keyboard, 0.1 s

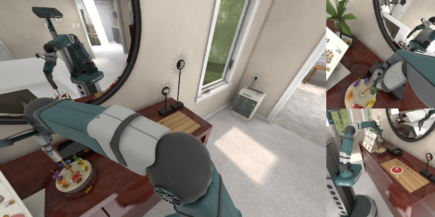R -430 391 268, -16 97 -18, -75 0 67, 13, tips 15 27 124, 15 67 125, 6 45 63. Base. Camera 675, 0 60 80, 100 0 0

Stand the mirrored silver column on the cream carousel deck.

> f3 x13
